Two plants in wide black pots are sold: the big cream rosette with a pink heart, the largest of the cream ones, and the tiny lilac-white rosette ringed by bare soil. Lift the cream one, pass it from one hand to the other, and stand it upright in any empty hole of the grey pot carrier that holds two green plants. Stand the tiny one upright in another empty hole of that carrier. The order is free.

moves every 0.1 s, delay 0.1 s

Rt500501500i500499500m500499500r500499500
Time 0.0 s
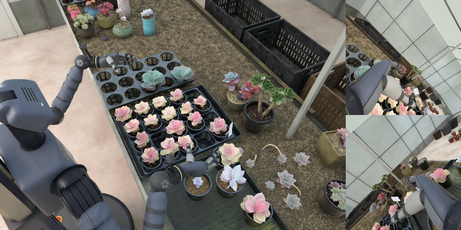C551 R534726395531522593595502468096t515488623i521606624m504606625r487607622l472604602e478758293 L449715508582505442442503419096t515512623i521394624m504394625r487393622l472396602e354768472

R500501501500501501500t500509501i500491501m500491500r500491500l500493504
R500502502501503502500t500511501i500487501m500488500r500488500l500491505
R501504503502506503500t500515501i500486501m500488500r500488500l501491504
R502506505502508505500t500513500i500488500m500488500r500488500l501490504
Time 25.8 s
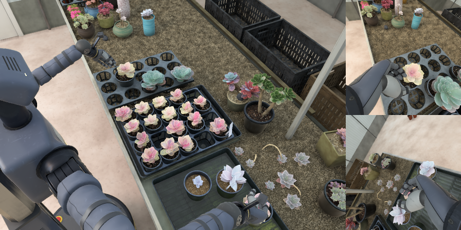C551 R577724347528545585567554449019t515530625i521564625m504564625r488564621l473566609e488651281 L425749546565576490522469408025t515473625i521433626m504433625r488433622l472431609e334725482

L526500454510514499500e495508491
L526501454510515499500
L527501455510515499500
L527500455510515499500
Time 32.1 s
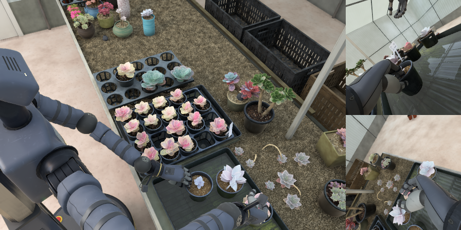C551 R577725347528545585567554449019t515530625i521564625m504564625r488564621l473566609e488651281 L519787386551586492416552514000t515458624i521441625m504444625r488442622l472436610e409739438

Lt506461475l500504499
hold
Li499525488
Lt505463476
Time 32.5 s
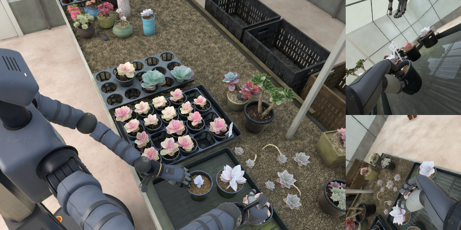C551 R577725347528545585567554449019t515530625i521564625m504564625r488564621l473566609e488651281 L519787386551586492416552514000t516456623i520442625m504445625r488444621l472439609e409739438

L500500501
L500495501500500500500
L500486501
L500472501500500498500
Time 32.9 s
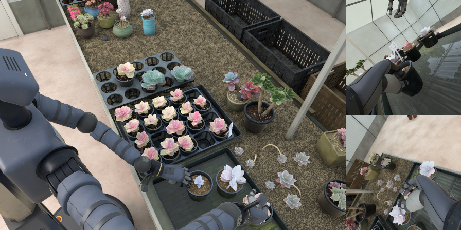C551 R577725347528545585567554449019t515530625i521564625m504564625r488564621l473566609e488651281 L519785386551586492415551514000t517457623i521441625m504446624r488444621l472439609e410738439

L499460500501500497500
L499449499501500497500t503462476e509484520
L499444499501500497500e511480521
L499443500502500496500e511480519
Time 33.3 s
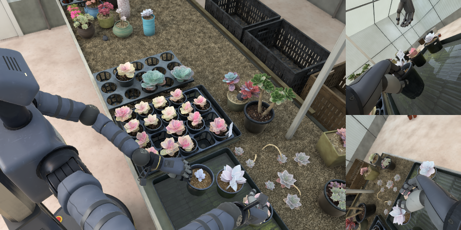C551 R577725347528545585567554449019t515530625i521564625m504564625r488564621l473566609e488651281 L519769386553585493417553515000t517457623i521441625m504446624r488444621l472440609e412734445

L498445502502500496500e509481518
L494447509501500496500e506481521
L489450517501500496500e500481526
L482459528501499497500t502463476m501511494l501502500e491485532
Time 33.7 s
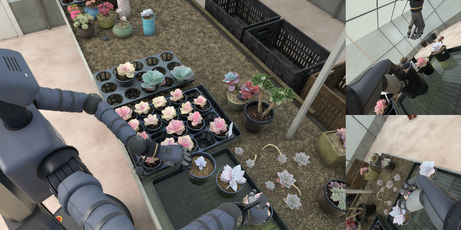C551 R577725347528545585567554449019t515530625i521564625m504564625r488564621l473566609e488651281 L516743390557582495419557516000t517457623i521441625m504446624r488444621l472440609e415723457

L477470537501499498500e482488537
L473483543e473493539
L472491546500499498500e466495538
L471498547500498499500e461496536
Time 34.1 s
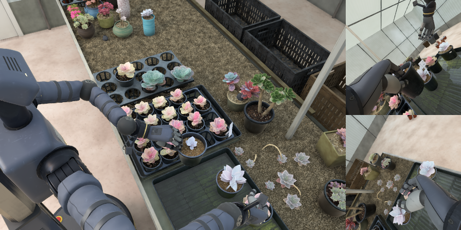C551 R577725347528545585567554449019t515530625i521564625m504564625r488564621l473566609e488651281 L507735405558581496420558516000t517457623i521441625m505445625r488444621l473440609e409720470

L471498546e459494533
L471499546500499499500e457493531
L472499546500499499500t501463477m499511495l502502499e455491528
L472499547500498499500e454488525
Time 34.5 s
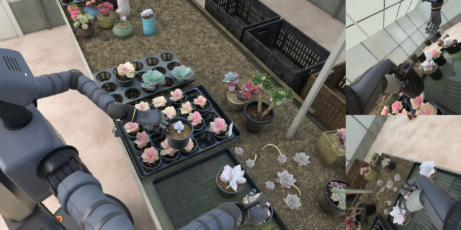C551 R577725347528545585567554449019t515530625i521564625m504564625r488564621l473566609e488651281 L493735428558581498420558513000t517457623i521441625m505446625r488444621l473440609e386716487

L471499546e453486522
L471499546501499499500e452485519
L471499546501499499500t501463477l501500500e452483515
L470498546500499499500e452482511
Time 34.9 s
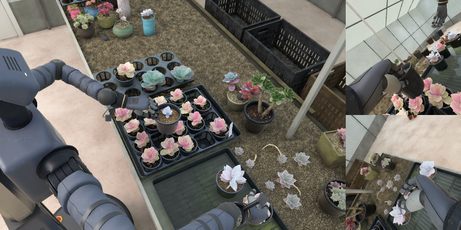C551 R577725347528545585567554449019t515530625i521564625m504564625r488564621l473566609e488651281 L480735448559581499420558512000t517457623i521441625m503446625r488444621l474440609e365709496

L469499545500498500500e452481508
L468499543e453480505
L467499542500499499500e454479501
L465498542500499499500
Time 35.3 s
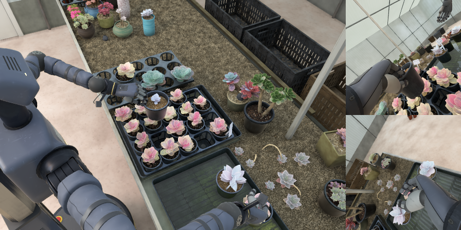C551 R577725347528545585567554449019t515530625i521564625m504564625r488564621l473566609e488651281 L468735465558581500419558511000t517457623i521441625m503446625r488444621l474440609e349702498

L464498541500498499500
L463499539t500464477l499501500
L462499537501499499500
L460498537501499499500
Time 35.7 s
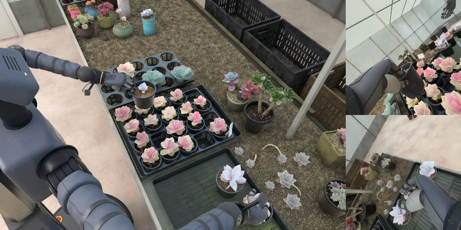C551 R577725347528545585567554449019t515530625i521564625m504564625r488564621l473566609e489651281 L450735485559581501419558509000t516457623i521441625m503446625r488444621l473440609e326690495

L459498535500498500500
L458498534l500502499
L458498533500499499500
L457499534500499499500
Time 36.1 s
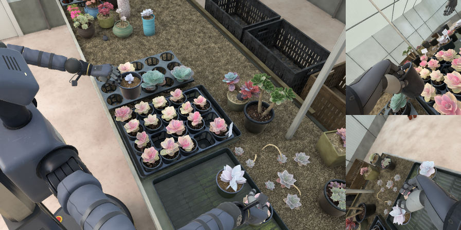C551 R577725347528545585567554449019t515530625i521564625m504564625r488564621l473566609e489651281 L432735500558581503419558507000t516457623i521441625m503446625r488444621l472440608e312681489

L457502533500499500500
L459510531500499500500
L464521527500499499500t499464478m502511494
L472533522
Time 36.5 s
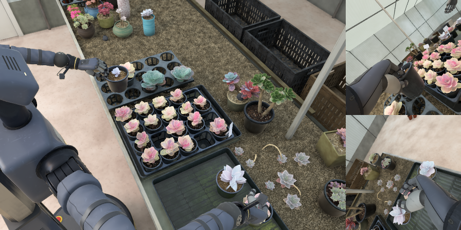C551 R577724347528545585567554449019t515530625i521564625m504564625r488564621l473566609e489651281 L414740513558581503419558505000t516457623i521441625m503446625r488444621l472440608e305679484

L480542516
L488543509
L493538505
L496527503
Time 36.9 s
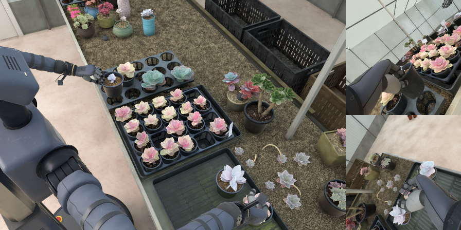C551 R577725347528545585567554449019t515530625i521564625m504564625r488564621l473566609e489651281 L408759518558581503419558505000t516457623i521441625m504446625r488444621l472440608e311683488

L497517501501499500500
L498507500
hold
hold
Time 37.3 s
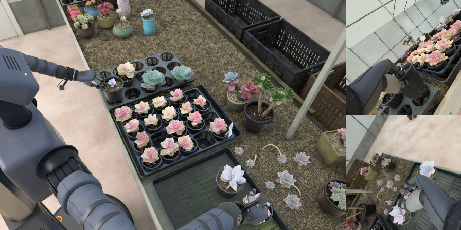C551 R577724347528545585567554449019t515530625i521564625m504564625r488564621l473566609e489651281 L407764519558581504418558505000t516457623i521441625m504446625r488444621l472441608e313685489

hold
hold
L500498499500500498500
L500497499
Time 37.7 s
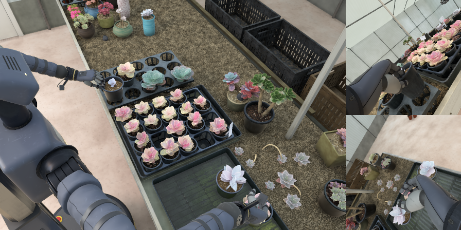C551 R577724347528545585567554449019t515530625i521564625m504564625r488564621l473566609e489651281 L407764519558581504419558505000t516457623i521441625m504446625r488444621l472441608e313685489

Lt498464478i499526487l501502500
hold
hold
L498504499501500499500
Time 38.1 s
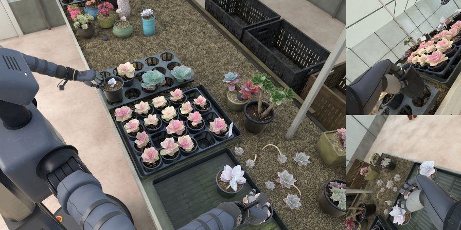C551 R577725347528545585567554449019t515530625i521564625m504564625r488564621l473566609e489651281 L407764519558581504419558505000t516457623i520442625m504446625r488444621l472441609e313685489

L497510499502500498500
L497514499
L497515500
L498515499t498465479
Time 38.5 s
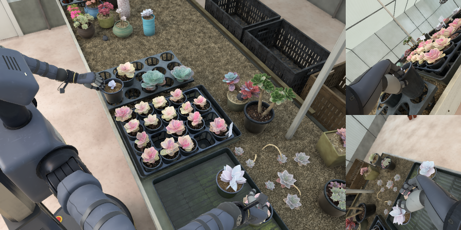C551 R577724347528545585567554449019t515530625i521564625m504564625r488564621l473566609e489651281 L406769519559580505419559506000t516457623i520442625m504446625r488444621l472441609e314687490

L499514499501500499500
L500511499
L500509500
L500504499
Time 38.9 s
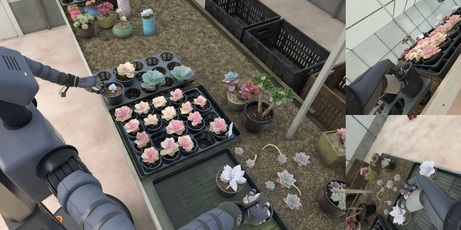C551 R577724347528545585567554449019t515530625i521564625m504564625r488564621l473566609e489651281 L406775519559580505420559506000t516457623i520442625m504446625r488444621l472441609e317691491

hold
hold
L500499499500500500500t498481491i500514495m501506497r500503499l501501500
Lt501500500i500501500m500501500r500499500l500499500
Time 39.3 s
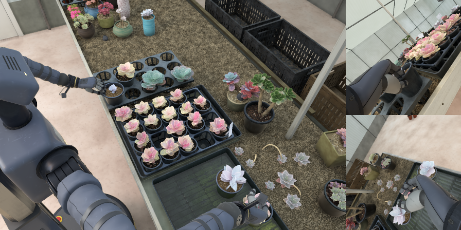C551 R577724347528545585567554449019t515530625i521564625m504564625r488564621l473566609e489651281 L406776519559580506419559506000t515457623i520442625m504446625r488444621l472441609e318691491

L499498499t500501500i500499500m500498500r500498500l500498500
Lt500502500i500497500m500497500r500497500l500497500
L497499500t499503499i500497499m500496499r500496500l500496500
Lt499509500i500492500m500491500r500492500l500492500
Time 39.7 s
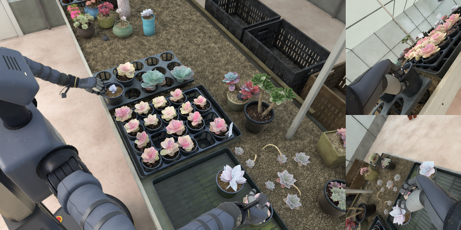C551 R577725347528545585567554449019t515530625i521564625m504564625r488564621l473566609e489651281 L406776519559580506420559506005t516461623i520438625m504443625r488441622l472438609e318691491

L497499500t499512501i501490500m500491500
L497499500t500509501r500495500
L498495500t500505501i501499500
L499490500i501504500
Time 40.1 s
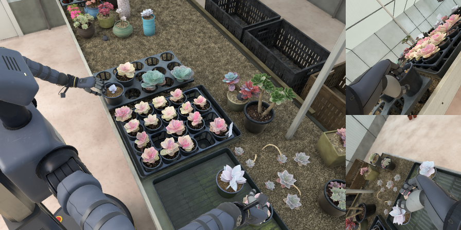C551 R577724347528545585567554449019t515530625i521564625m504564625r488564621l473566609e489651281 L405775519559580506420559506025t515472624i521429625m504434625r488434622l472431609e317690491

L500482500
L500476500t500505500i500499500m500496500r500495500l500496501
L498470500t500508500i500493500m500492500r500491500l500492501
L495467500
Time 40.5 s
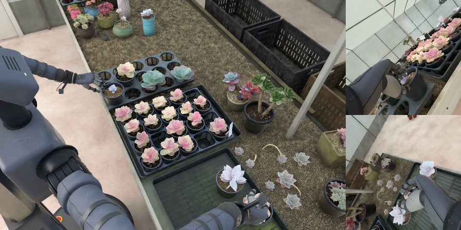C551 R577725347528545585567554449019t515530625i521564625m504564625r488564621l473566609e489651281 L405765519559580506420559506031t515476625i521430626m504430625r488429622l472427610e312685488

L493468500
L493471501
L494477501
L495486501
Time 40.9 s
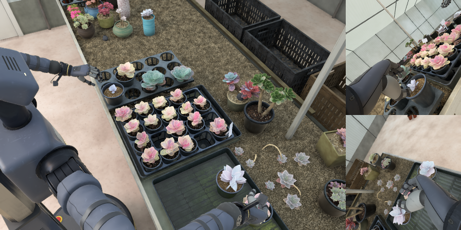C551 R577724347528545585567554449019t515530625i521564625m504564625r488564621l473566609e489651281 L402752519559580506419559506039t515480625i521426626m504426625r488425622l472424610e305679484

L498493500
hold
L500500500
hold
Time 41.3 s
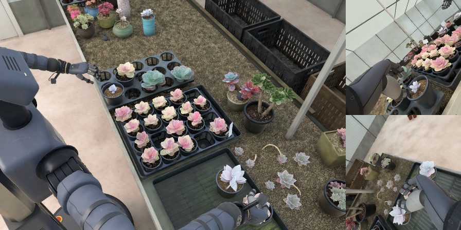C551 R577724347528545585567554449019t515530625i521564625m504564625r488564621l473566609e489651281 L401751519559580506420559506039t515480625i521426625m504426625r488425622l472424610e304679483

hold
hold
hold
L500501500
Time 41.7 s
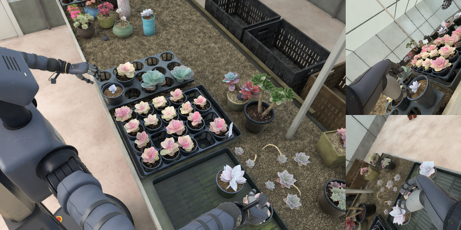C551 R577724347528545585567554449019t515530625i521564625m504564625r488564621l473566609e489651281 L401751519559580506420559506039t515480625i521426625m504426625r488425622l472424610e304679483

hold
hold
hold
hold
